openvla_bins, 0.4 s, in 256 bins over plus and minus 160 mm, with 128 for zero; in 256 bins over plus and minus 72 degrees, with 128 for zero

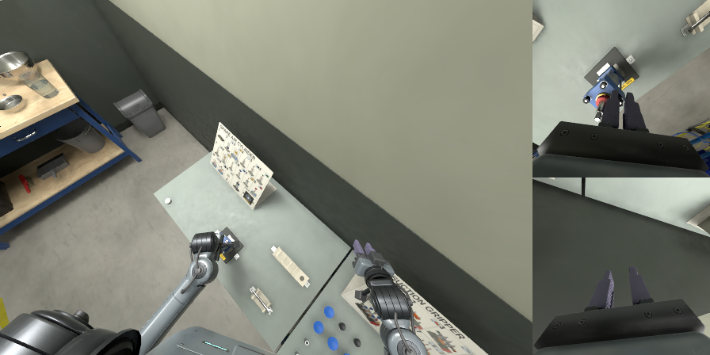R 342 246 634, 18 -30 94, -97 -23 12, 30. L -198 306 764, 0 44 90, -13 89 -43, 13. Base. Head 15 64. Camera 992, 0 -44 -90

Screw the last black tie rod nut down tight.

128 128 128 128 128 128 81 128 127 128 127 126 123 22 128 128 128 128 128
